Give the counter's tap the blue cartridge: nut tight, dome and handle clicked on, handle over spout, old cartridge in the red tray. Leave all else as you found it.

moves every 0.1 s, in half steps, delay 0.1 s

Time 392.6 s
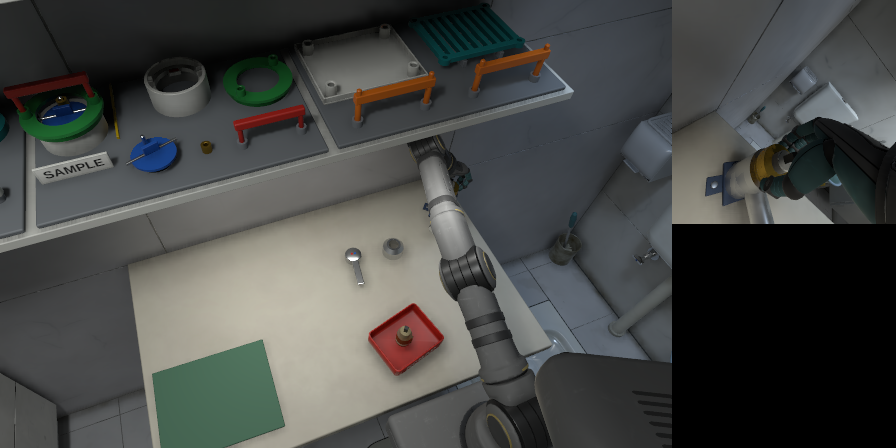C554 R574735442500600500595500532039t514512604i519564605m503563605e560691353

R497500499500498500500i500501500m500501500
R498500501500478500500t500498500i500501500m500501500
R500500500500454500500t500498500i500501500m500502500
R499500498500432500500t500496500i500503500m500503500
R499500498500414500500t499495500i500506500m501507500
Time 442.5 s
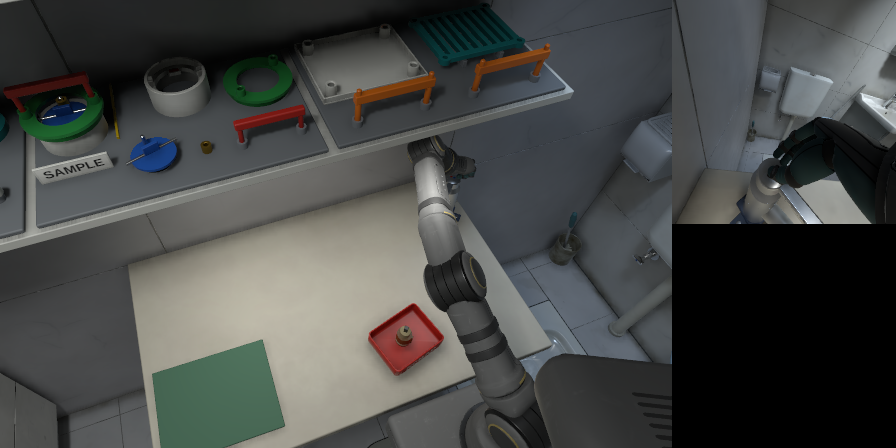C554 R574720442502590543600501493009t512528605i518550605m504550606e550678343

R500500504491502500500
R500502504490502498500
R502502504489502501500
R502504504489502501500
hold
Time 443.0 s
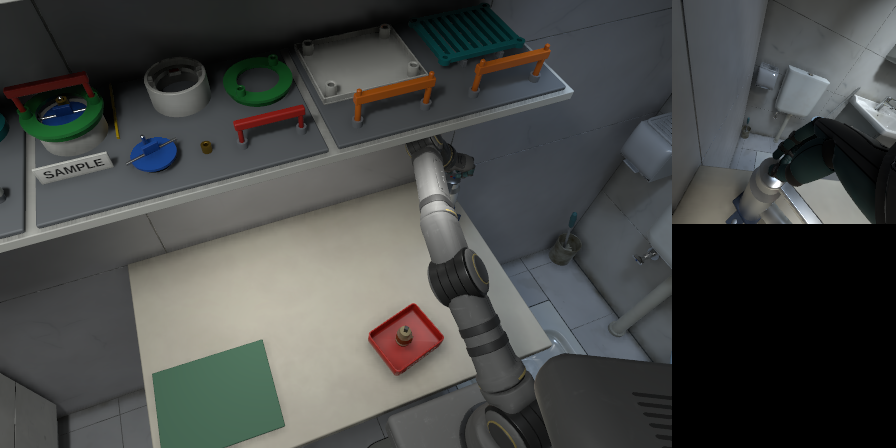C554 R573720443503593537600500491006t512530605i518549605m504549606e553682347

R501502502496502500500
R500500500
Rt500504500i500497500m500496500
Rt500506500i500495500m500494500
Rt500506500i500494500m500494500
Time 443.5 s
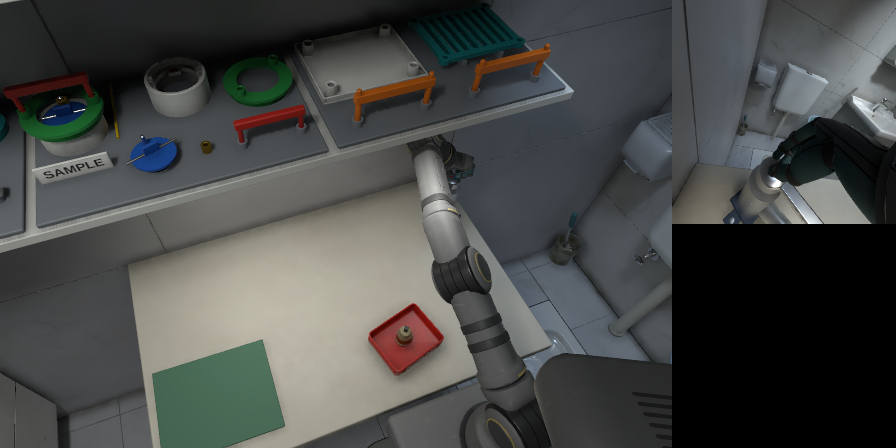C554 R573721443503594534600500490005t512530605i518548605m504548606e555685349

Rt500502499i500497499m500498499
Rt501511496i499493497m500496498
R500506500t503521491i498486494m500492496
R500512500t503524489i498485493m501491496
R500520500t502514494i498490496m501495498
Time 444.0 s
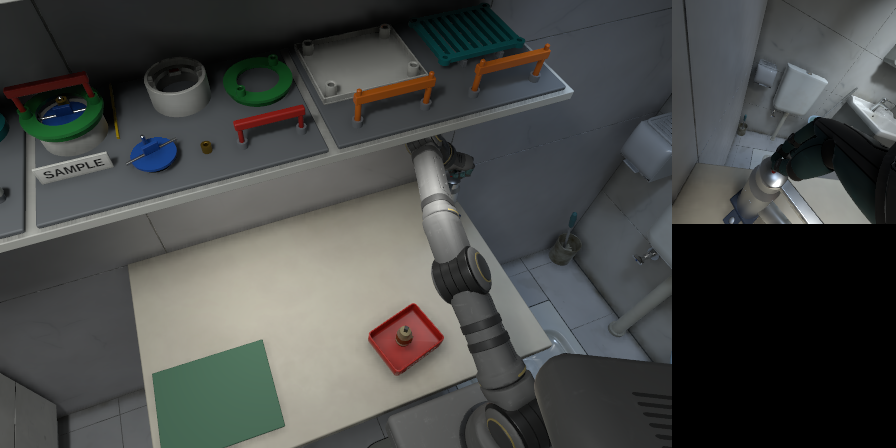C554 R573721443503594534600500490000t512538604i518543605m503541605e555685349

R502524499t501503499i498497499m500499500
R503530501t500499500i499500500m499501501
R501534502
R500536504m499503502
R497538504t501512494i499490496m500500501
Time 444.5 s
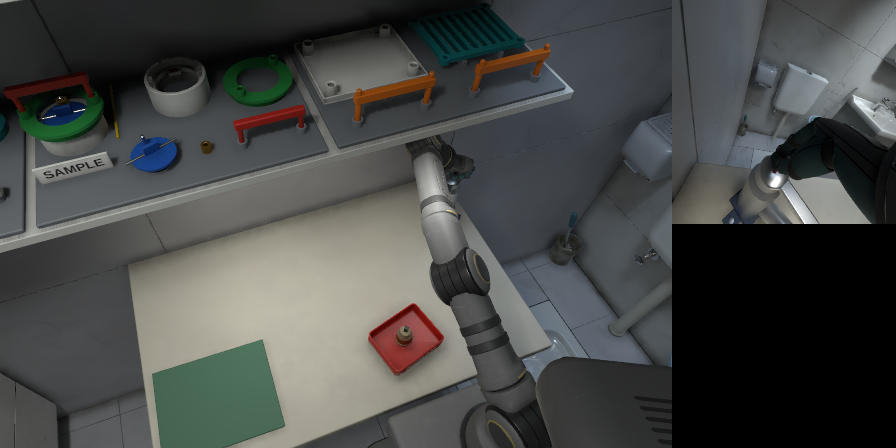C554 R574722442503594535600500491000t512538604i518544606m504538603e554684348

R498540505t503523487i498483491m500496498
R498542505t504529482i497479488m500494497
Rt504527484
Rt505526485
hold
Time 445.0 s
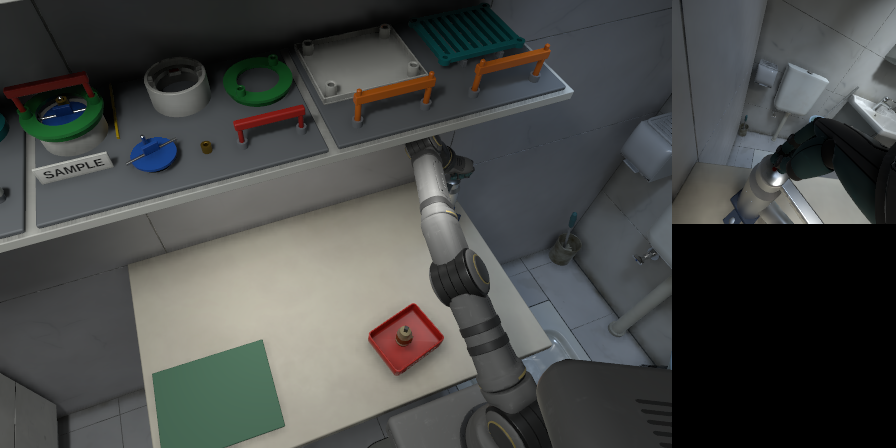C554 R574723442503593536600500491000t514542602i518542605m505536600e554685348

Rm499497500
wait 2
R497526504t503524486i497481490
R497514504t503523487i497482491m499498501
R497502504t503522488i497483491
R499490503t503520488i497483491
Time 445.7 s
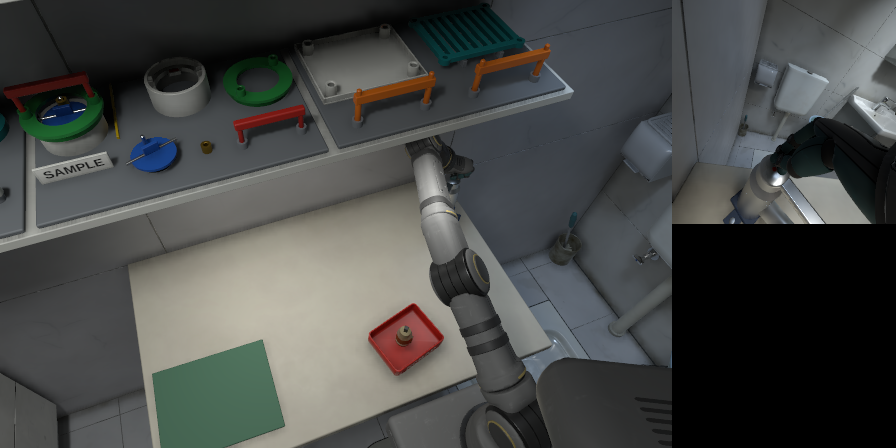C554 R574723442503594535600500491000t513544602i519542605m504534600e554685348

R499484503t503506496i498493496m499508503
R499482503t502480504i501514502m498523506
R502484499504500500500t501463504i501526501m499536505
R501492497506500499500t501461504i501527500m499535506
R501494497509500500500i499520499m501523501
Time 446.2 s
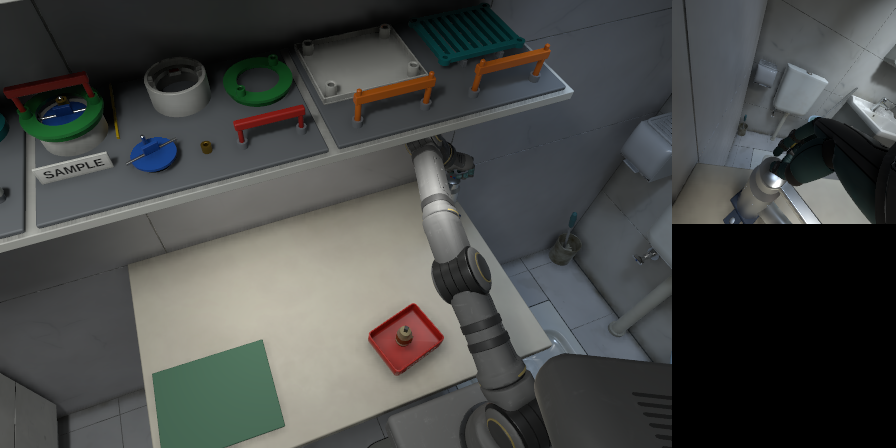C554 R573721443503594535600500491021t513525605i519558606m502558605e555685349

R501498497511500499500
R501500497511500499500
R500500496511500499500
R500500496511500499500
R500502496511500499500
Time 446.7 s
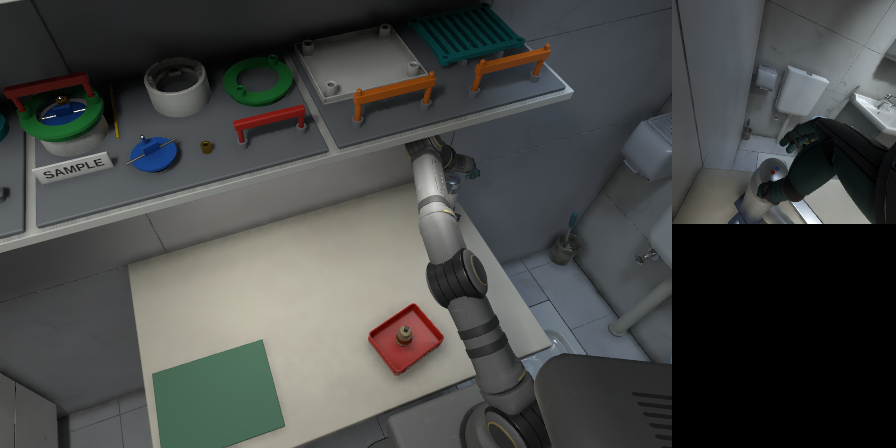C554 R573720442503591541600500491054t513506604i518573605m503573605e551681345

R501502497513500499500
R501504497511500499500
R501504497511500499500
R501506497511500499500
R501506497511500499500
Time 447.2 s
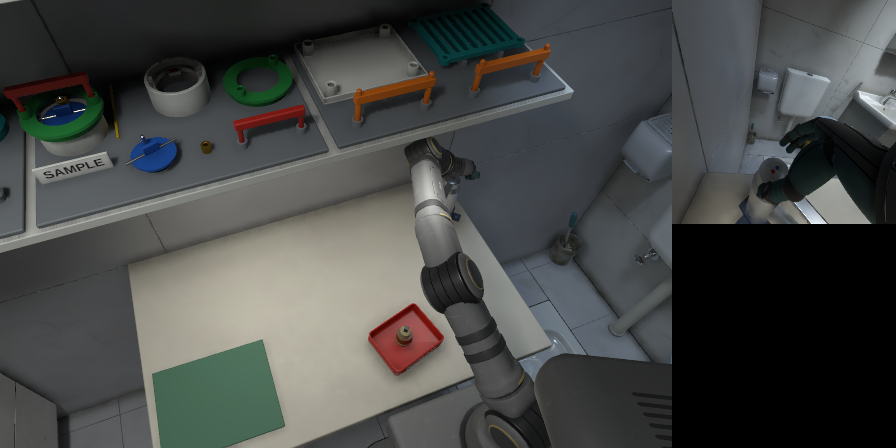C554 R573721442504588548600501491054t513506604i518573605m503573605e548678342

R501508497510500498500
R501506497508500498500
R502506499
R502510499
R500514500
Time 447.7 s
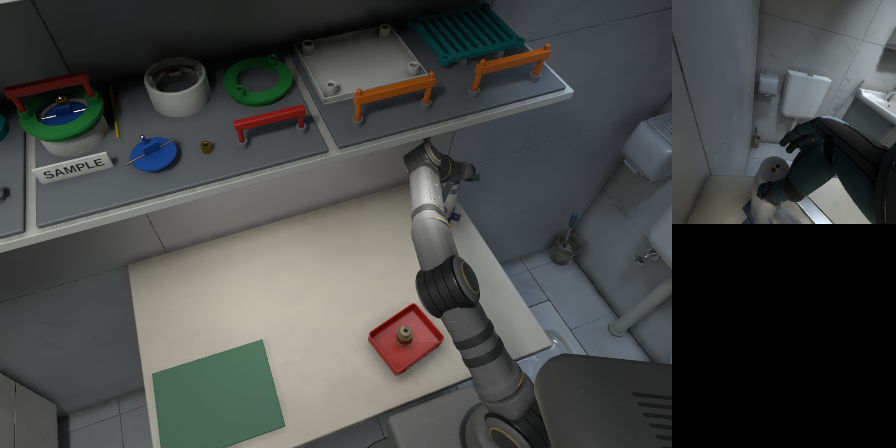C554 R573722442505585553600500491054t513506604i518573605m503573605e546677339

R500520500
R500524500
R500524500
R500522500t500502500i500498500m500498500
R502516499t500507500i500496500
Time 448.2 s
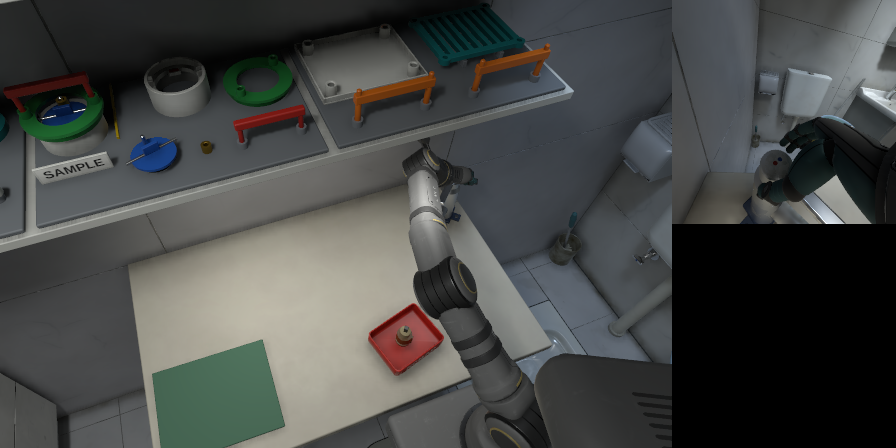C554 R573726442505585553600500491054t513506604i518573605m503573605e545678339

R503512501t500502500i500498500
hold
hold
hold
Rt500503500i500497500m500497500
Rt500505500i500495500m500495500
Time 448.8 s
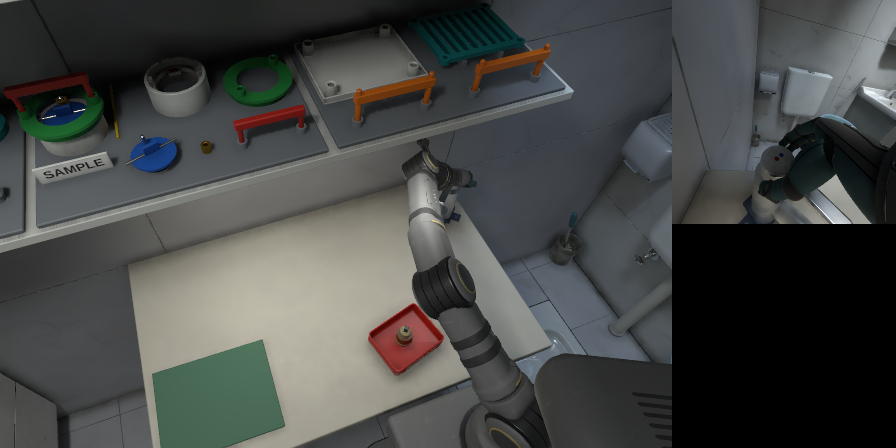C554 R573728442505585553600500491049t513509604i518570605m503571605e544678339

Ri500495500m500495500
Rt500504500i500495500m500495500
Rt500499500i500495500m500495500
Ri499500500m500495500
Rt500505500i500498500m500499500
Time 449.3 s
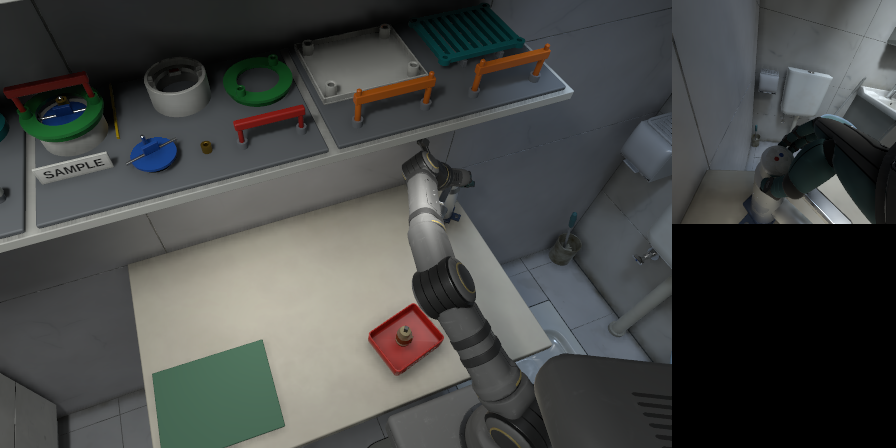C554 R573728442505585553600500491040t513511604i518564605m503564605e545678339

Rt501517498i500492499m500497499
Rt502526494i500485497m500494498
Rt502527493i499483496m500491498
Rt502528492i499481495m500489497
R502498499t501524494i499483496m501490498
R502496499t501519496i499486497m501492498
R502494499i499487497
R502492499m500493498
Rt501521495i500486497m500492498
Rt501524494i500484497
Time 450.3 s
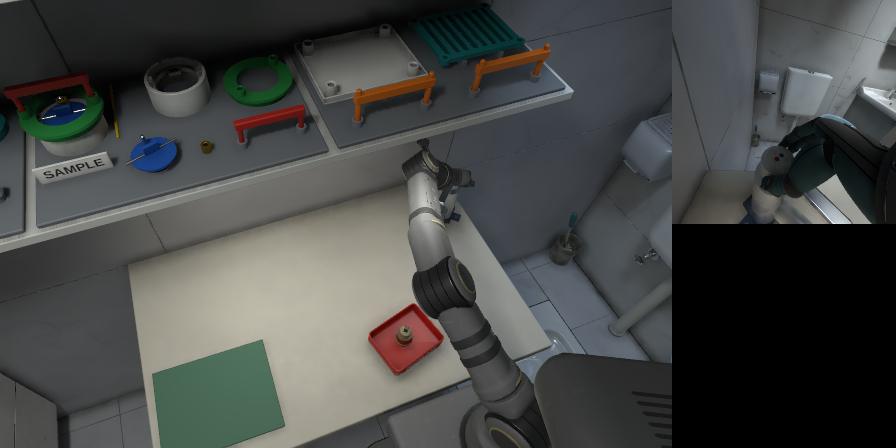C554 R573728442505585553600500491036t513514605i518563605m503563605e545678339

Rt502527493i499483496m501490498
Rt502528492i499482495m501490497
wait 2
R499496498
R499498498t502522495i500486497m500493498
Rt501507499i500495499m500497499
Rt500499500i500501500m500501500
Rt500499500i500501500m500501500
Rt500498500i500501500m500502500
R502500499t500498500i500502500m500502500
Rt500495500i500505500m500505500
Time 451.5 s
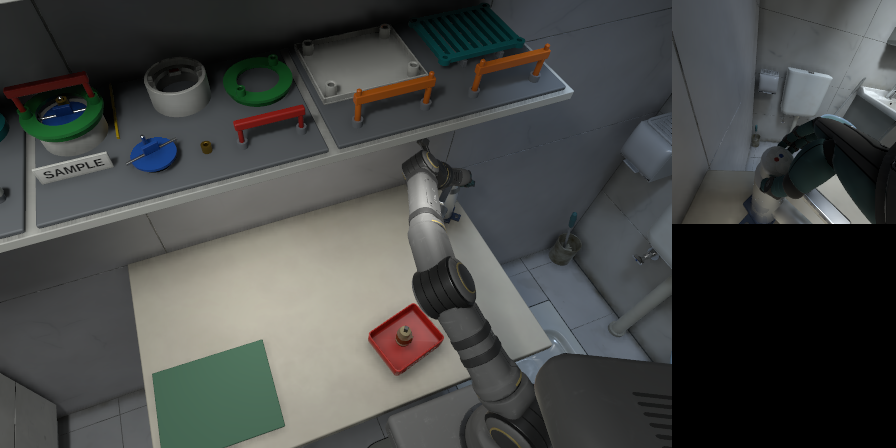C554 R573727442505585553600500491041t513512605i518565606m503566606e545678339

Rt500492500i500510500m500508500
Rt500494500i500507500
hold
R501496497t500497500i500502500m501503500
R499476487t500493500i500507500m501507500
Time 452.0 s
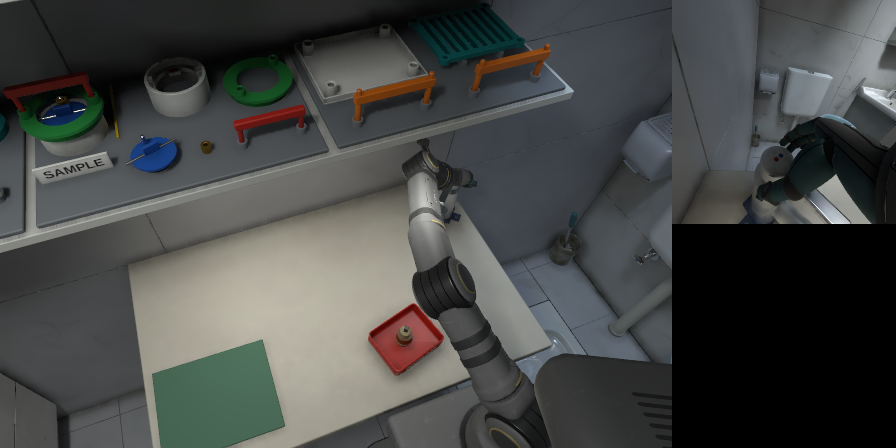C554 R573728442505585553600500491056t512505605i518574606m503574606e545678339

R498454472t500497500i500503500m500503500
R493436452504500500500t500494500i500507500m500507500
R491434434508500498500t500490499i500510499m500511500
R488438417513500499500t500490498i500510498
R486444407514502498500m500507499
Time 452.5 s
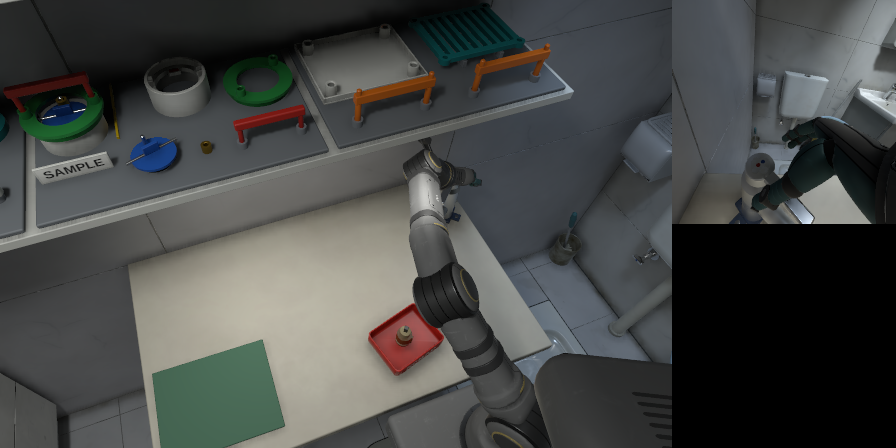C554 R572718434505583555600500491080t512493604i518586605m504585606e543672333

R485448401517500499500
R485452401517502499500
R488460413515500500500i500503499
R489468430513502499500
R493478452
